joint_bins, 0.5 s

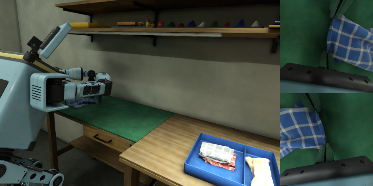R joints 116 12 -83 64 84 -85 -19, 632 -42 25, 5 12 -99, 94 -33 1, 2. L joints 120 5 -89 41 95 -86 -75, 667 68 24, -5 -13 -99, -94 34 0, 2. Torso joints 324. Base. Camera -477 -1053 513, 84 47 -27, 50 -86 5

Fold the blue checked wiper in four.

131 124 129 115 128 125 120 64 131 114 129 100 127 124 115 57 128 128 128 128
